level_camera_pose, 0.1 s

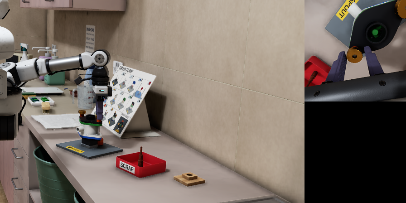R -184 372 1698, 1 100 0, -22 0 98, 36. Base. Camera 1434, 1 18 98, 100 -6 0
R454593674501600500478500598036 B500500500

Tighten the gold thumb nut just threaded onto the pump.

R454593674501600500478500598042
